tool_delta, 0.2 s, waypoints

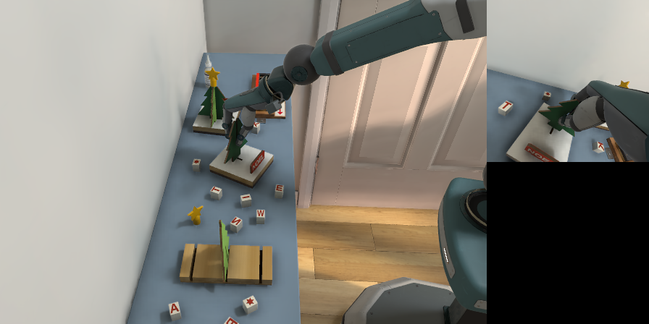R -23 585 719, -14 98 -15, -85 -4 53, 0, tips 14 41 125, 21 53 125, 3 53 126. Base. Camera 660, -1 67 74, 100 1 0

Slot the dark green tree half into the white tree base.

R499500511500500500501t505536480i498477486m502484491 B501500500
